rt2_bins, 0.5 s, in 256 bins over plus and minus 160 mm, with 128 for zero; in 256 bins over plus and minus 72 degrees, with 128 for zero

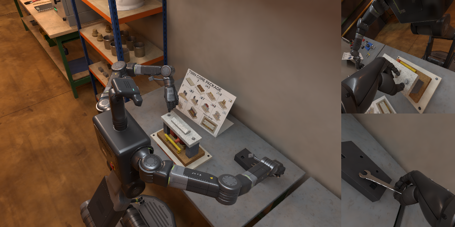R 631 -443 932, 8 -8 -99, 98 17 7, 0, tips 16 41 123, 23 56 124, 6 51 124, -10 40 65, -21 39 59. L 364 162 1099, 0 0 -100, 41 91 0, 13, tips 15 -27 125, 15 -67 126, 6 -44 74, -10 -40 66, -21 -39 59. Base. Camera -285 -828 2185, 40 60 -69, 83 -56 0

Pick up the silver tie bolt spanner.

0 127 129 106 128 128 128 255 128 132 126 127 126 127 128 126 126 128 127 125 129 129 126 128 128 128 128 128 128 220 128 128 128 128 128 128 128 128 128 128 128 128 128 128 128 128 128 128
